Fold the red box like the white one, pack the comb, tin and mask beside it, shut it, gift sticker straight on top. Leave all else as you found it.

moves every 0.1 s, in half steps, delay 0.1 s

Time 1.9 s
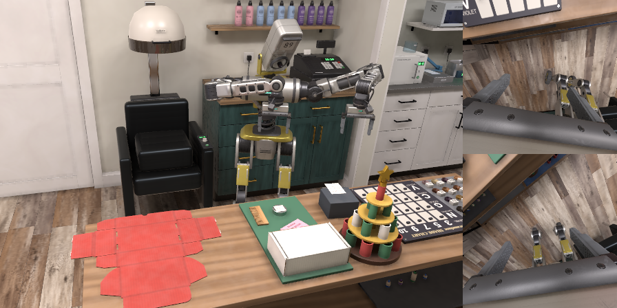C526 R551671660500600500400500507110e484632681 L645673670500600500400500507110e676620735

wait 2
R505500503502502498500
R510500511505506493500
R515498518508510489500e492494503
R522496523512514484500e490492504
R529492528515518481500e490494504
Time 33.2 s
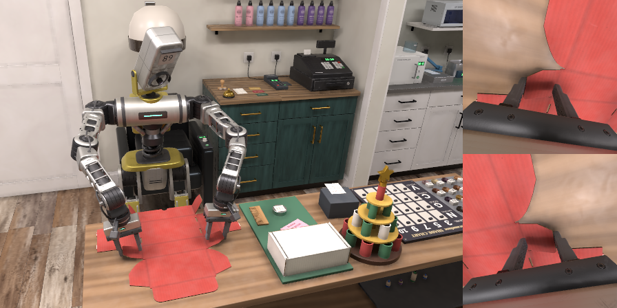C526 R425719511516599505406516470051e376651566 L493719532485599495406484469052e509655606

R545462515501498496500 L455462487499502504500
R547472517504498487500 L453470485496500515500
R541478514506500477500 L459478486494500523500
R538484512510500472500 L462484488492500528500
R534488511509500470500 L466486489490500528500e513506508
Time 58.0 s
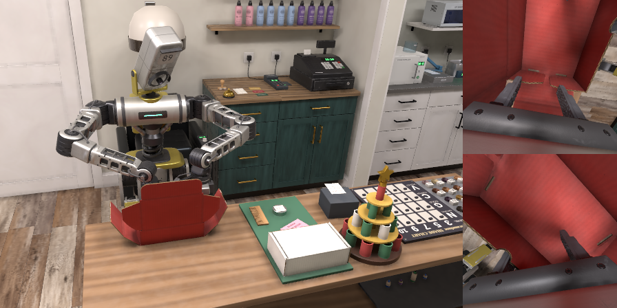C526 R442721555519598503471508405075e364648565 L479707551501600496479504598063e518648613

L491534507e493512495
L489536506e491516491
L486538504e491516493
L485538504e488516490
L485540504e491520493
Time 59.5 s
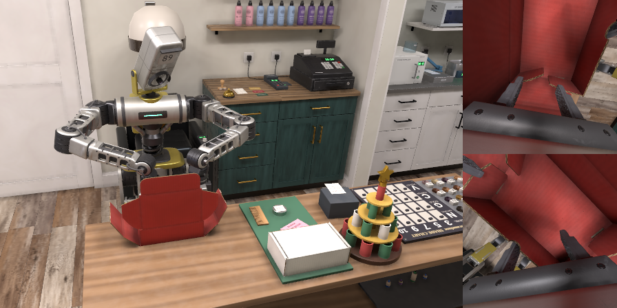C526 R442709555519598505465511407075e362640566 L477707550501600496478504597063e517648612

R491408491505534505460
R468424479505534505481
R446444466505534505500 L498538511508502501500
R430466454505534505500e451478510
R423482449503534506500
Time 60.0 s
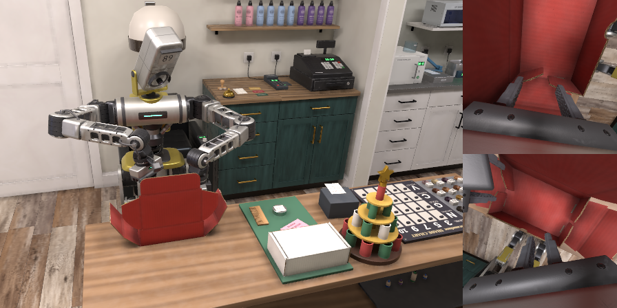C526 R433687550516599503437512424020e354630568 L477707550501600497478504597063e517648611

R421488448503534508500
R419490448505534507500
R419492448503534506500
R417494450503534506500e458494515
R416506457503534508500
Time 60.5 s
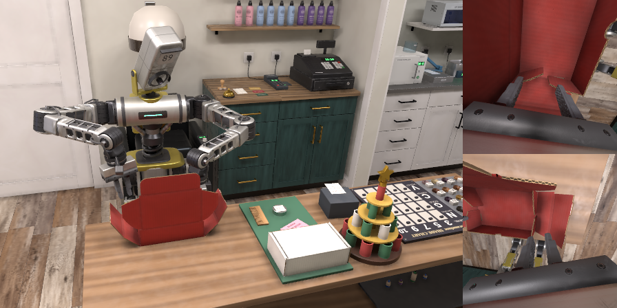C526 R413684538511599502417510446020e343630570 L477707550501600497478503597063e517648611

R421522464503532508500
R441552473503528506500
R465572485503522504500
R487554494
R497520496
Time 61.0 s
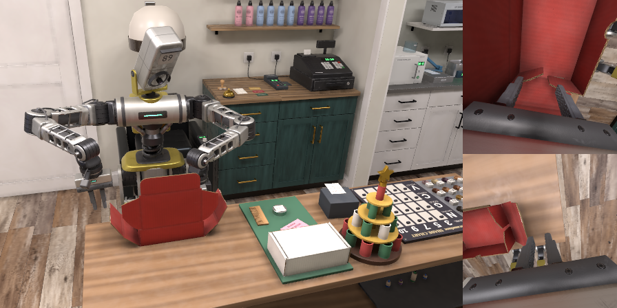C526 R395693530507600502405507471020e335634573 L477707550501600497478503597063e517648611

hold
hold
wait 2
R503504493
hold
R503504495
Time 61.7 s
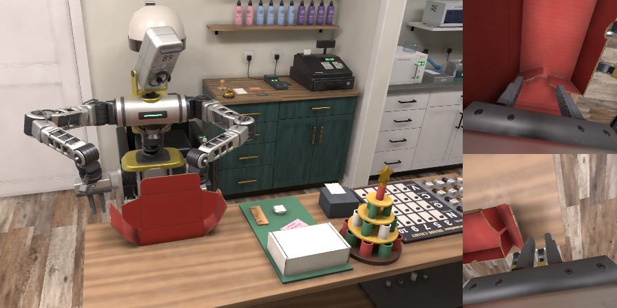C526 R395695530507600502404507471020e334635573 L477707550501600497478503597063e517648611

hold
hold
R501522492
R508538489502498500505e509512494
R539528502503498491500e519506491
R574508517505498481525
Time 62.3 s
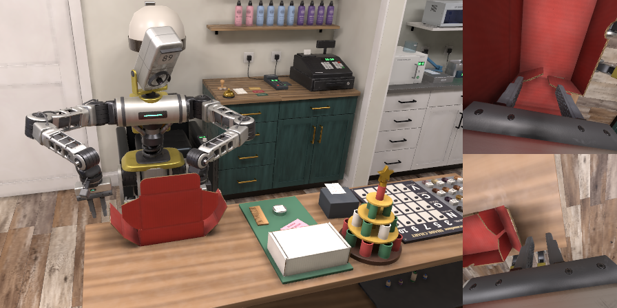C526 R397700529508600502405508471025e337636571 L477707550501600497478503598063e517648611

R585502523508500472500 L499538508
R580506522511500468523
R578532520511500468500
R572542517509500470497
R557532515e515522494
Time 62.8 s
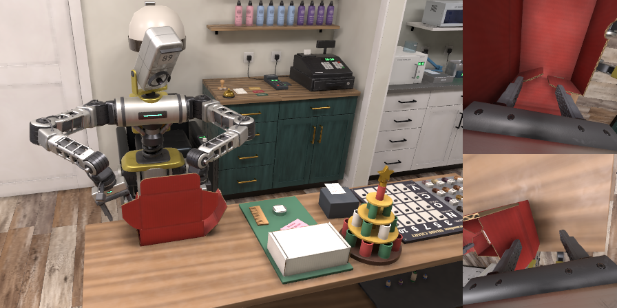C526 R416702535531595510410532472074e340642570 L477707550501600497478503598063e517648611

R551524512500500500487e537502488
R548518511496500513500e552486486
R540522508493500521496e559486487
R529526504488500528500
R516534498484502529500
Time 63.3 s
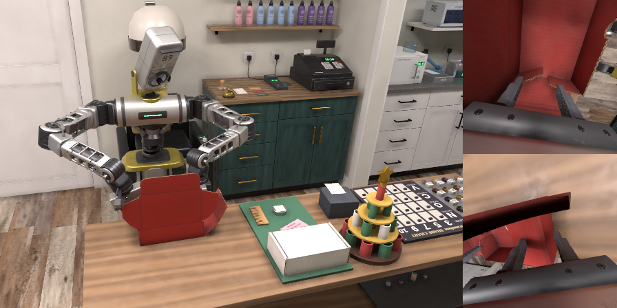C526 R429708539528596508409529471053e353642566 L477707550501600497478503598063e517648611

R506536489477504524500 L499534504
R499536484473502520493 L500530502
R495536481468502517500 L502528498
R495538479467502511494 L501524496
R493524483468502503500 L501524496
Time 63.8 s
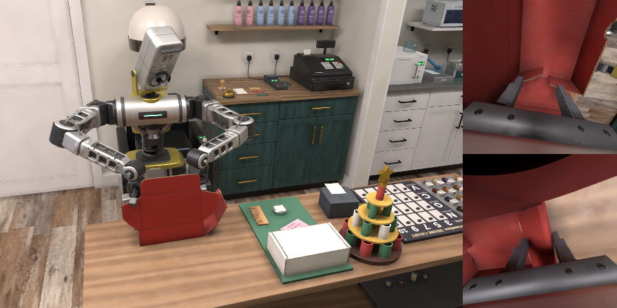C526 R430716537509599487405505470046e360640566 L477707550501600498478502598063e516648611

R494512489469500495488e488480504
R491498493468500491500e479476505
R491490495466500489490
R489484494464500490490
R491484493466500491490
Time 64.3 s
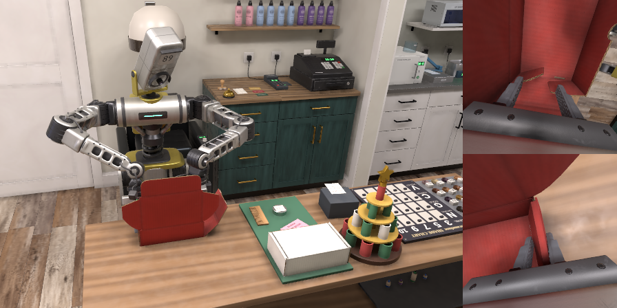C526 R428717535513589457404500471023e357636567 L477707549501600497478503598063e516648611

R493488495479500495500
hold
hold
R499500496500500502493
hold
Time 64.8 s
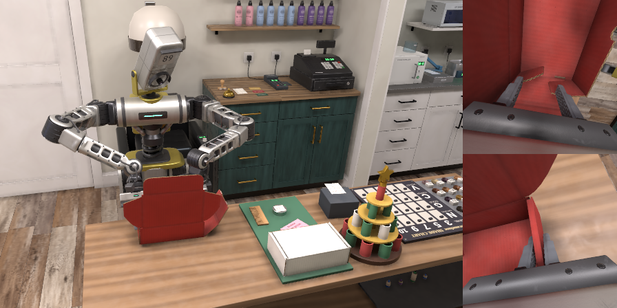C526 R427715534518581444405501470014e354636567 L477707549501600497478503598063e516648611

R504500497
R502512498
R502524498500500498497
R502534498
R504536497e512514496
